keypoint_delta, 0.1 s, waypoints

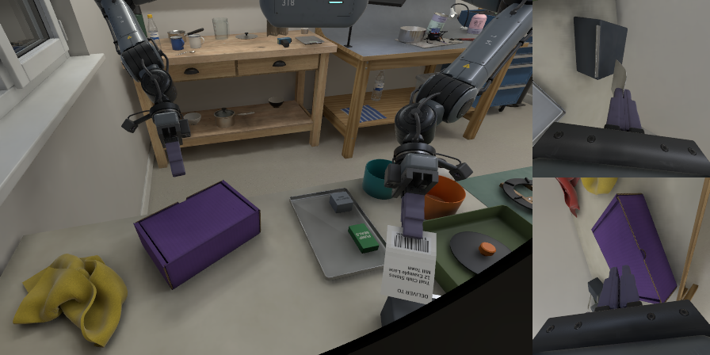R -206 384 536, 25 67 -70, -23 74 63, 6. L 239 365 329, -22 50 -84, -13 -87 -48, 0. Camera 533, -1 60 80, 100 1 0

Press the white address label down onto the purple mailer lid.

R507486485469503496476494489 L421499532467500510470500509
